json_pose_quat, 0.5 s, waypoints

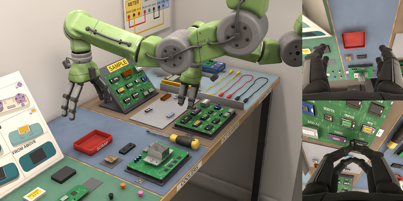R 387 3 77, 13 6 -99, -40 92 0, 0, tips 18 -6 146, 18 10 146, -18 5 146, -18 -6 145. L 530 330 150, 0 0 -100, 0 -100 0, 126, tips 18 74 147, 18 -74 147, -18 -74 147, -18 74 147. Base. Camera -306 954 647, 61 -67 -43, -75 -66 -3
{"right": {"position": [0.387, 0.003, 0.077], "rotation": [0.071, -0.204, 0.976, 0.015], "gripper": 0.000, "thumb": [0.018, -0.006, 0.146], "index": [0.018, 0.010, 0.146], "middle": [-0.018, 0.005, 0.146], "ring": [-0.018, -0.006, 0.145]}, "left": {"position": [0.530, 0.330, 0.150], "rotation": [0.000, 1.000, 0.000, -0.001], "gripper": 0.126, "thumb": [0.018, 0.074, 0.147], "index": [0.018, -0.074, 0.147], "middle": [-0.018, -0.074, 0.147], "ring": [-0.018, 0.074, 0.147]}, "base": [0.000, 0.000, 0.000]}

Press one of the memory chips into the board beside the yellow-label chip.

{"right": {"position": [0.300, 0.026, 0.072], "rotation": [0.054, -0.650, 0.757, 0.046], "thumb": [0.018, 0.005, 0.141], "index": [0.018, -0.006, 0.138], "middle": [-0.018, -0.009, 0.139], "ring": [-0.018, 0.008, 0.139]}, "left": {"rotation": [0.000, 1.000, 0.000, 0.000]}, "base": [-0.001, 0.000, 0.000]}
